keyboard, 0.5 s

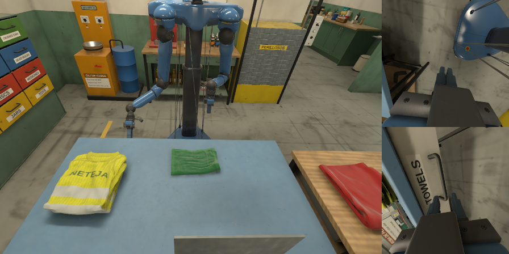R -422 957 981, 3 71 -71, -3 71 71, 30. L 182 829 1180, 1 99 -10, -4 10 99, 6. Base. Camera 1690, 3 65 76, 100 -5 0

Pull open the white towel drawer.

R> a18 f21 s24 L> z2
